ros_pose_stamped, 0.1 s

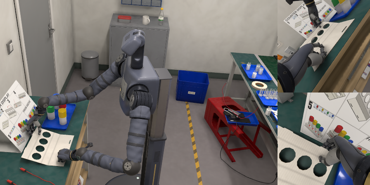R 655 -101 47, -19 27 -94, 93 -25 -26, 30, tips 15 27 123, 21 71 125, 4 73 125, -12 70 122, -27 71 109. L 483 117 -8, 20 -20 -96, -69 67 -28, 0, tips 32 -78 94, 29 -109 121, 5 -40 64, -10 -38 59, -22 -37 54. Base. Camera 428 1483 1342, -22 -82 -53, -97 22 7
right_pose: {position: {x: 0.6552, y: -0.1007, z: 0.0468}, orientation: {x: -0.790, y: -0.591, z: -0.005, w: 0.167}}
right_gripper: {position: 0.0304}
right_thumb: {thumb_x: 0.0155, thumb_y: 0.0266, thumb_z: 0.1234}
right_index: {index_x: 0.0209, index_y: 0.0711, index_z: 0.1249}
right_middle: {middle_x: 0.0042, middle_y: 0.0730, middle_z: 0.1250}
right_ring: {ring_x: -0.0122, ring_y: 0.0695, ring_z: 0.1218}
right_little: {little_x: -0.0275, little_y: 0.0714, little_z: 0.1090}
left_pose: {position: {x: 0.4830, y: 0.1174, z: -0.0076}, orientation: {x: -0.387, y: 0.911, z: -0.131, w: 0.055}}
left_gripper: {position: 0.0000}
left_thumb: {thumb_x: 0.0325, thumb_y: -0.0782, thumb_z: 0.0942}
left_index: {index_x: 0.0287, index_y: -0.1091, index_z: 0.1212}
left_middle: {middle_x: 0.0053, middle_y: -0.0403, middle_z: 0.0643}
left_ring: {ring_x: -0.0098, ring_y: -0.0376, ring_z: 0.0588}
left_little: {little_x: -0.0217, little_y: -0.0373, little_z: 0.0541}
base: {forward: 0.0000, left: 0.0000, turn_left: 0.000}

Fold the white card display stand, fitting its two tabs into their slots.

right_pose: {position: {x: 0.6524, y: -0.1001, z: 0.0469}, orientation: {x: -0.790, y: -0.591, z: -0.004, w: 0.166}}
right_gripper: {position: 0.0239}
right_thumb: {thumb_x: 0.0153, thumb_y: 0.0302, thumb_z: 0.1232}
right_index: {index_x: 0.0209, index_y: 0.0678, index_z: 0.1250}
right_middle: {middle_x: 0.0042, middle_y: 0.0704, middle_z: 0.1251}
right_ring: {ring_x: -0.0122, ring_y: 0.0674, ring_z: 0.1218}
right_little: {little_x: -0.0274, little_y: 0.0698, little_z: 0.1090}
left_pose: {position: {x: 0.4818, y: 0.1199, z: -0.0130}, orientation: {x: -0.388, y: 0.912, z: -0.120, w: 0.052}}
left_thumb: {thumb_x: 0.0324, thumb_y: -0.0779, thumb_z: 0.0941}
left_index: {index_x: 0.0275, index_y: -0.0998, index_z: 0.1239}
left_middle: {middle_x: 0.0054, middle_y: -0.0402, middle_z: 0.0650}
left_ring: {ring_x: -0.0099, ring_y: -0.0379, ring_z: 0.0591}
left_little: {little_x: -0.0215, little_y: -0.0374, little_z: 0.0550}
